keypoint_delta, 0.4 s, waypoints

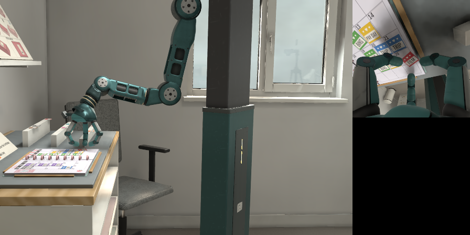R -340 310 1586, 1 99 -14, 79 7 60, 41, tips 0 -29 136, 25 14 137, -25 15 137. Base. Camera 1205, 0 12 99, 100 -2 0

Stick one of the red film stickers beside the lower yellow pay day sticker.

R500509507494497488506500486t500500500i500500500m500500500 B500500500
